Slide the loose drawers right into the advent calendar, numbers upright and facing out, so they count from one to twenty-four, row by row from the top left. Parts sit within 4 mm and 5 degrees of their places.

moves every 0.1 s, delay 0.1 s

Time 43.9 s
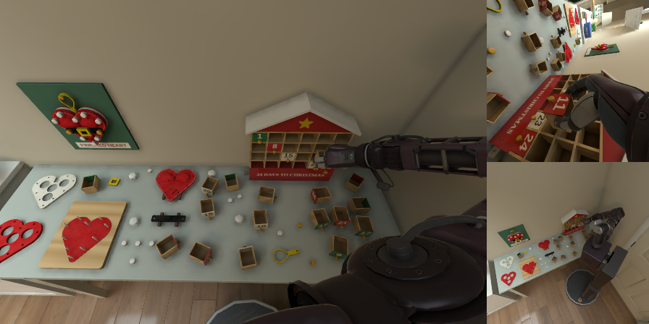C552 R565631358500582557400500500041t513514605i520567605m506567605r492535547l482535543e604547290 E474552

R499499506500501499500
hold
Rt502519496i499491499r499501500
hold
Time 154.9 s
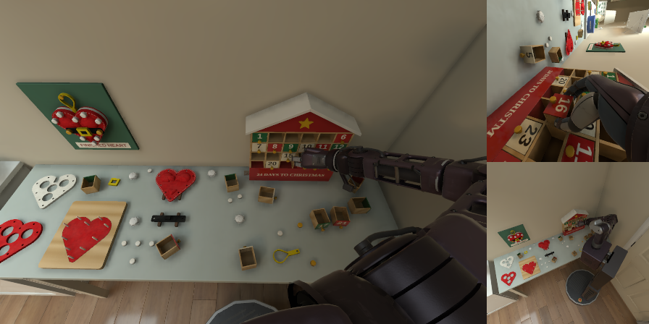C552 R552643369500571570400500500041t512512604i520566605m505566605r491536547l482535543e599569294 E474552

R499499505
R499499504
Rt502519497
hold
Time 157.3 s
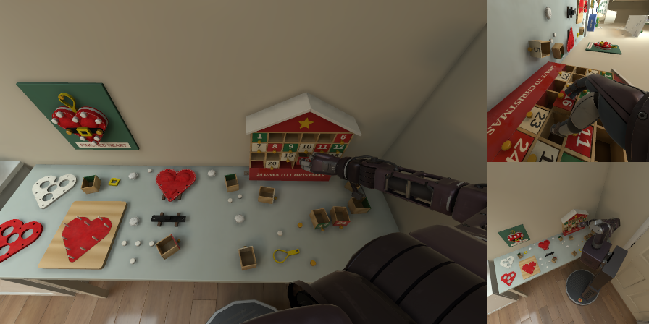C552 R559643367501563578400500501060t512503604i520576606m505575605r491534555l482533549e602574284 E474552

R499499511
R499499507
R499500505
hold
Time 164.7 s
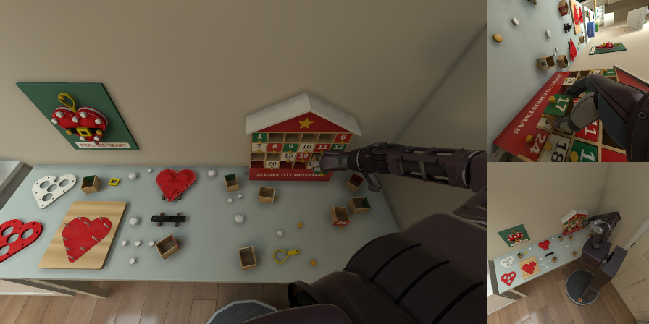C552 R565642362499582558400500498041t513513604i520567605m505566605r491535547l482535542e602560292 E474552

R498499505
R499499505
R499499505
R499500506
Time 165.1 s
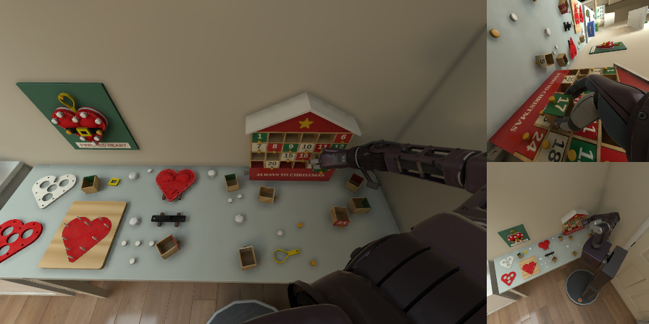C552 R565642365499582558400500498041t513513604i520567605m505566605r491535547l482535542e602562292 E474552

R499500506
R499499505
R499499505
R499499506
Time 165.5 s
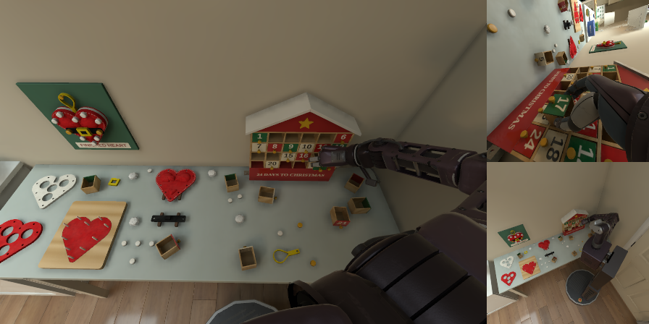C552 R565642367499582558400500498041t513513604i520567605m505566605r491535547l482535542e601565293 E474552

R499500506
R499499505
R500499505
R499499505
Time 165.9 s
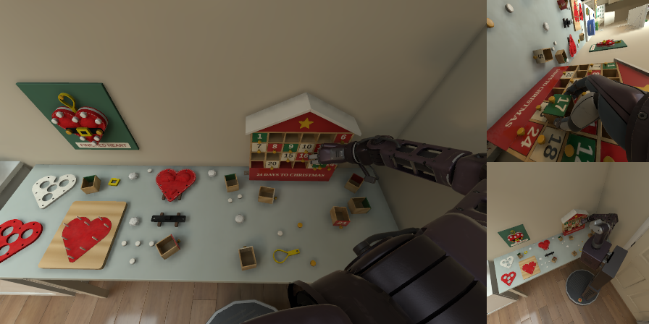C552 R565642369499582558400500498041t513513604i520567605m505566605r491535547l482535542e600567294 E474552

R499499505
hold
hold
hold
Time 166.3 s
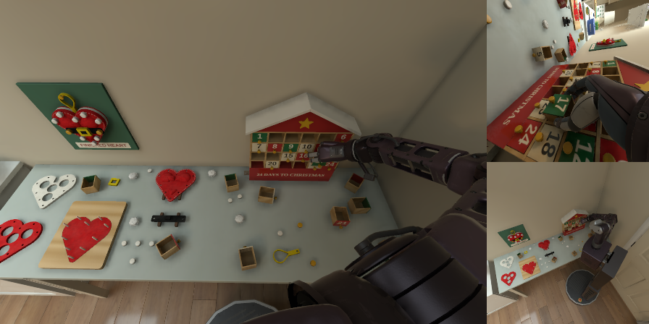C552 R565642371499582558400500498041t513513604i520567605m505566605r491535547l482535542e599568294 E474552

Rt500512498i500494499m500494499
R499499499t500502500i500499500m500499500
Rt500498500i500502500m500502500
Rt500497500i500504500m500504500
R499500496t500492500i500508500m500508500r500500501l500500501
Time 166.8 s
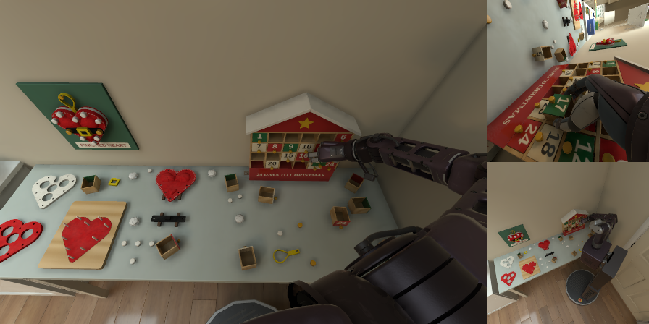C552 R565642371499582558400500498044t512511605i520568605m505568605r491535547l482535542e599568294 E474552

R499500493t500491500i500508500m500507500r500498503
R499500488501500500500t500494500i500504500r500499505l500499503
R499499484503500500500t500498500r500499503l501498505
R499500481507500500500r500500502
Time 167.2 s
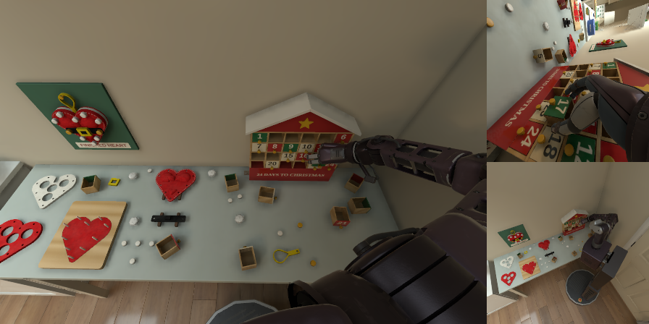C552 R565642369499581558400500498060t512503605i520576605m505575605r491534550l481535544e600566293 E474552

R500501482510501500500r500501503l500500503
R506502487512501500500l500500501
R513502493512501500500r500500502l500500501
R516501497511501500500l500500501
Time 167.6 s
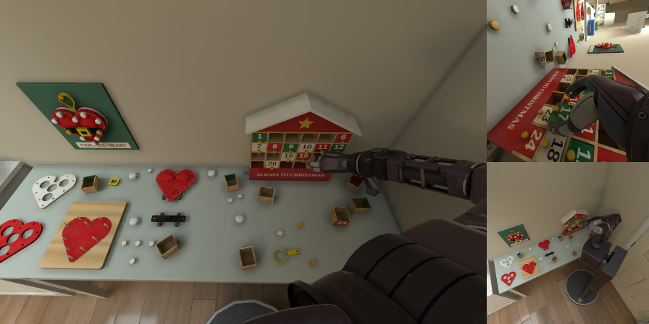C552 R566642363500574568400500499060t512503605i520576605m505576605r491535553l482533548e604565287 E474552

R515502500510501500500r500500501
R510501505507501500500r500500501
R503500511504500500500l501500501
R500499514
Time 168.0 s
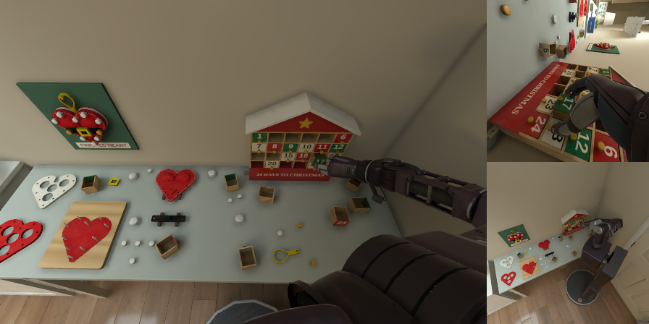C552 R572642364500564577400500501060t512503605i520576605m505576605r491534555l482533549e604573280 E474552

R499500515
R499500514
R499499512
R499499508
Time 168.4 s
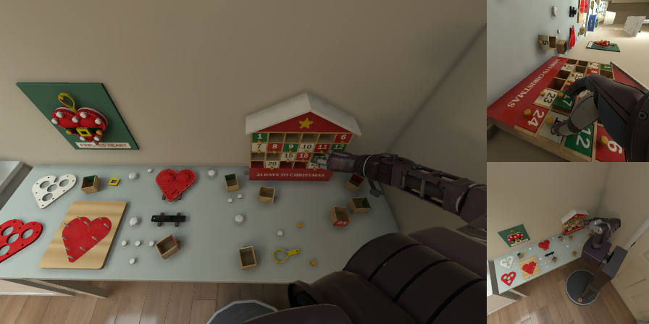C552 R572642369500563578400500500060t512503605i520576605m505576605r491534555l482533550e603574283 E474552

R499499504
R499500502
hold
hold
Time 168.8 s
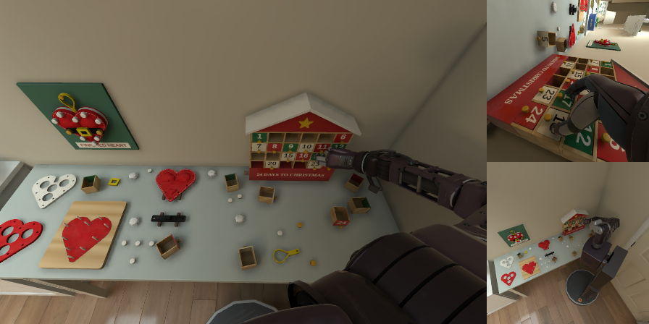C552 R572642372500563578400500500060t512503605i520576605m506575605r491534555l482533550e602575286 E474552

R499499493
R499500484
R500503471499500500500
R502507461498500500500
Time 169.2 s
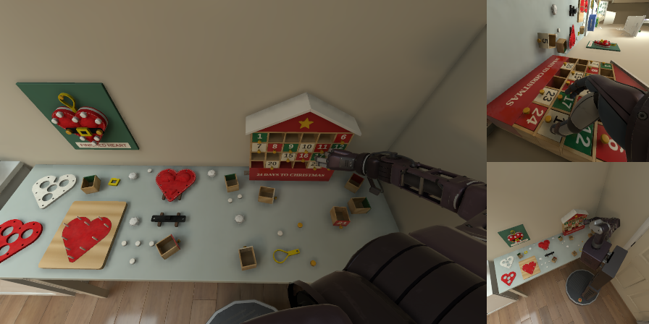C552 R572642369500563578400500500060t512503605i520576605m505576605r491534555l482533550e603574283 E474552

R508515453496500500500
R513522450493500500500
R517527449490500500500
R519527450488500500500
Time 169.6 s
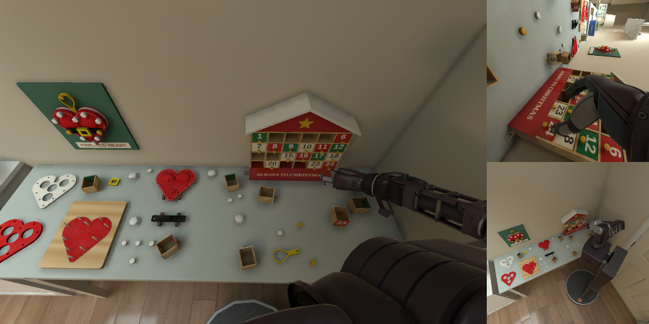C552 R575648352500567574400500500060t512503605i520576605m505576605r491534555l482533550e607573272 E474552

R518523455486500500500
R515518463486500500500
R509516478490500500500
R504517490
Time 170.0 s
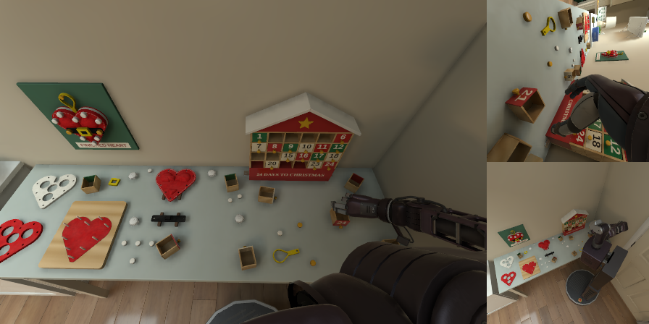C552 R583658333500579561400500500060t512503605i520576605m505576605r491534555l482533550e608571267 E474552

R500513498
R499508500
R499503500
hold
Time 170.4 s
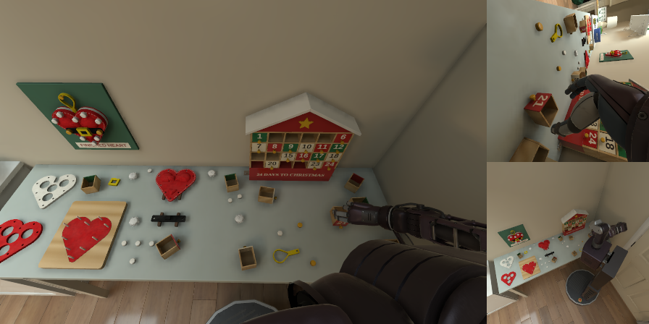C552 R584663330500582558400500500060t512503605i520576605m505576605r491534555l482533550e607574267 E474552

hold
hold
R499509500
R498519500499500500500
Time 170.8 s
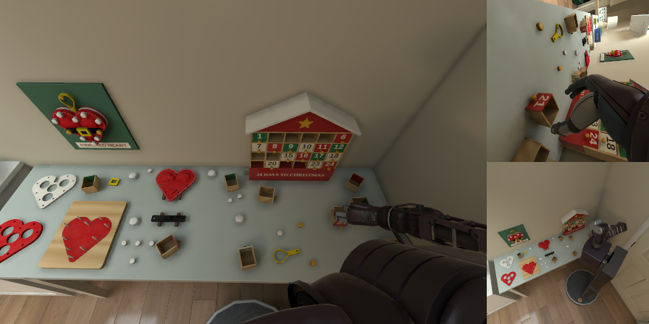C552 R585664330500582558400500500060t512503605i520576605m505576605r491534555l482533550e607574267 E474552

R498524500499501500500
R498522501t500504500i500496500m500496500
R498516500t500505500i500497500m500497500
R498510500500500499500t500503500i500497500m500497500
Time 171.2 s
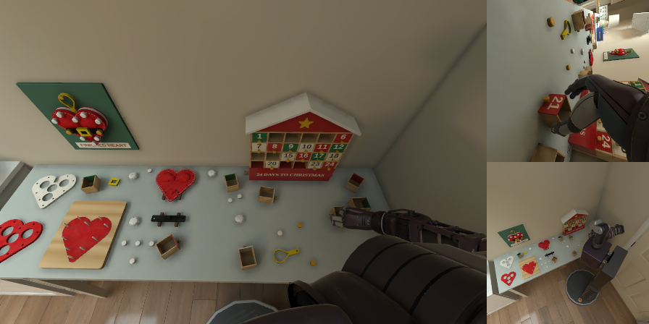C552 R584673330500582557400499501056t512505605i520573605m505574605r491534555l482533550e604582268 E474552

R499505499t500506500i500497500m500497500
Rt500501500i500499500m500499500
Rt500499500
Rt500504500i500495500m500495500
Rt500504500
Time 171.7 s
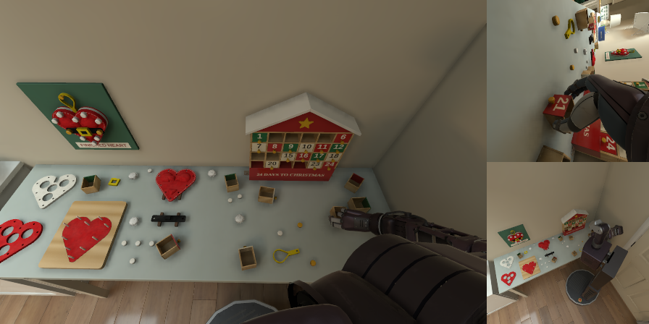C552 R584675330501582557400500501050t512508605i520571605m505571605r491534555l482533550e602585268 E474552

Rt500504500i500495500m500495500
Rt501500500i500499500m500499500
Rt501507499i500497499m500497499l500500499
Rt501515498i499494499m500494498r500500497l500500498
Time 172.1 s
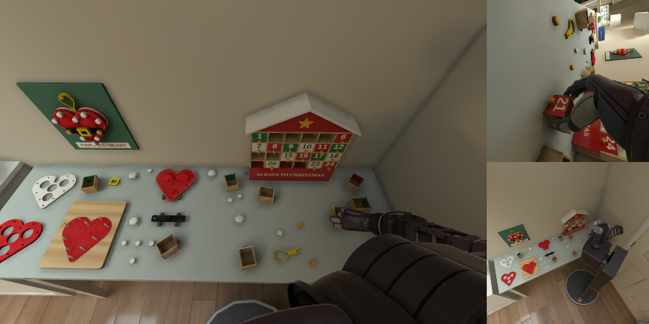C552 R584675330501582557400500501044t513510605i520567605m505567605r491534555l482533550e603584268 E474552

Rt501519497i499492499m500492498
Rl501500498
Rt500519497i499490499m500491498r500500498l501500498
Rr500500498
Rr500500498l500500498
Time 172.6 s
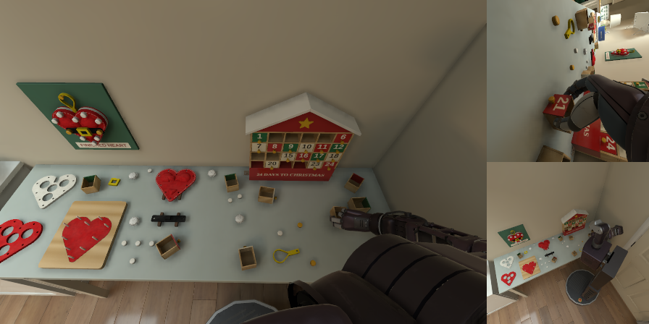C552 R584675330501582557400500501041t513513604i520566605m505566605r492534552l483533547e603584268 E474552

hold
R499494501t502518496r500500498l500500498
R498484501
R492473505
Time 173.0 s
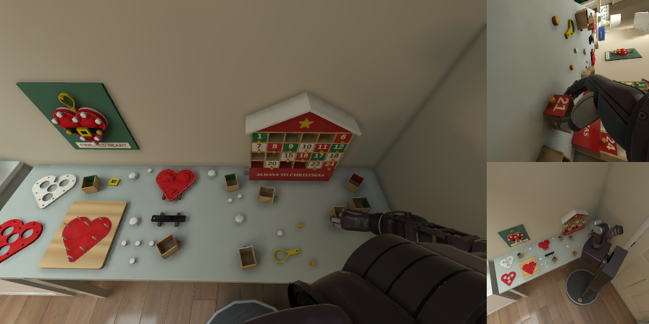C552 R584674330501582557400500501041t512513605i520566605m505566605r492534550l482533545e603584268 E474552

R482467510r500501498l500501499
R470468518
R458477524
R451484527
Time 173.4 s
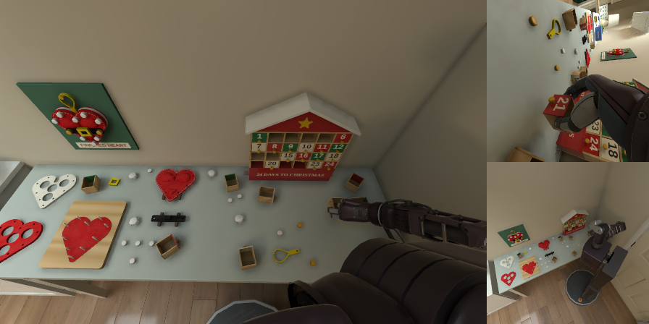C552 R578663334501582557400501501041t513513604i520566605m505566605r492535548l482534544e607573271 E474552

R447487528
R449488524
R454490520t501518497r500501499l500501499
R460491516
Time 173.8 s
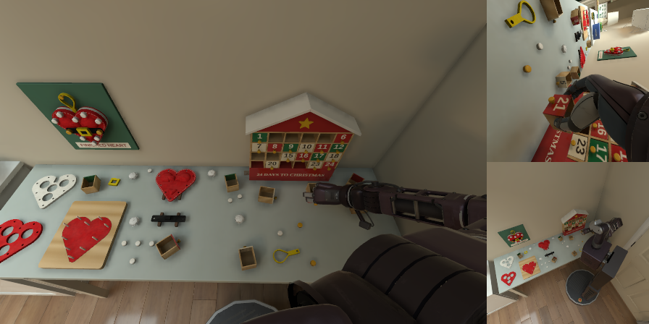C552 R558657344501582557400501501041t513513604i520566605m505566605r492535548l482534544e604571283 E474552

R465493514
R471494513
R476496514
R483497516
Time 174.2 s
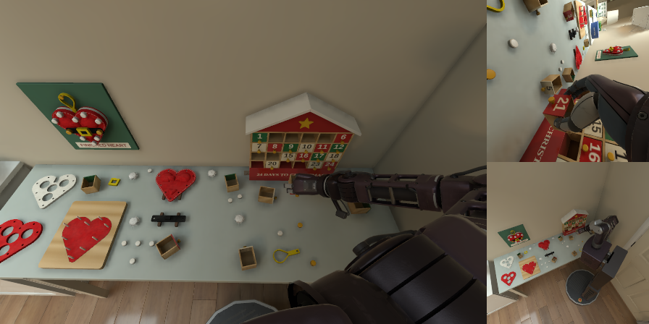C552 R544655350501582557400501501041t512512604i520566605m505566605r492536547l482535543e599571293 E474552

R488497517
R492497516
R495499514
R497499511
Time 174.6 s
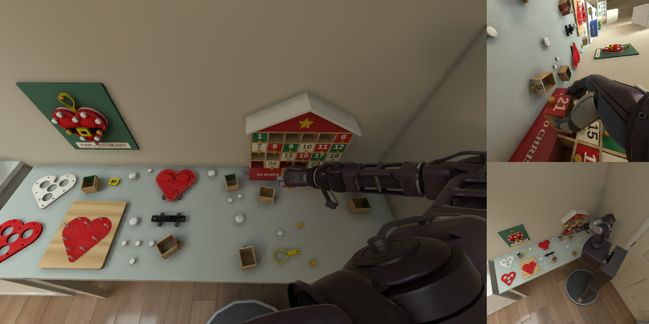C552 R539654357501582557400500501041t512512604i520566605m505566605r492536547l482535543e595570299 E474552

R499499507
R499499504
hold
hold
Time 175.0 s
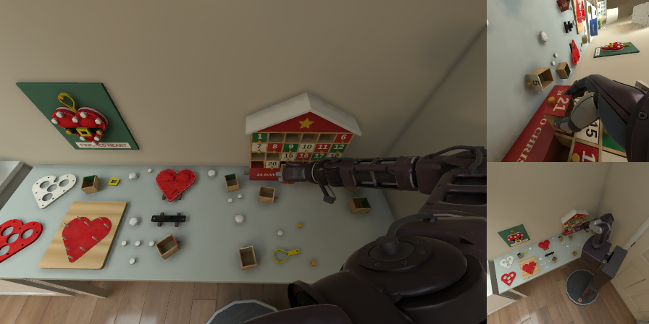C552 R539654360501582557400500501041t512512604i520566605m505566605r492536547l482535543e594570302 E474552

hold
R500499500500499500500
R500499503500498501500
R500499505499498500500
R500500506
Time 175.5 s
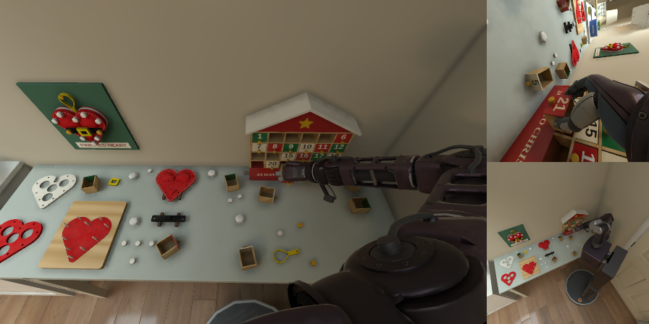C552 R539654361500582557400500500041t512512604i520566605m505566605r492536547l482535543e594570302 E474552

R499499506
R499500505
R499499505
R499499505
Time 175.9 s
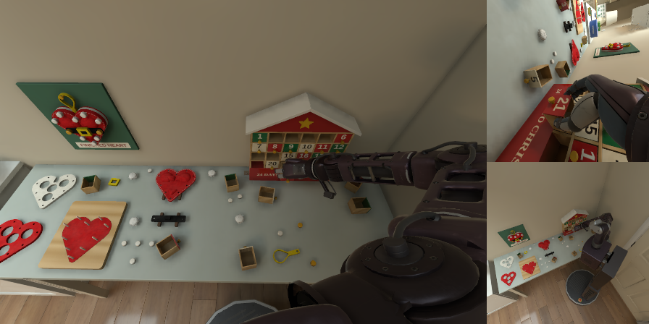C552 R539654363499583556400500499041t512512604i520566605m505566605r492536547l482535543e592570304 E474552

R499499505
R499499505
R499499505
R499499506
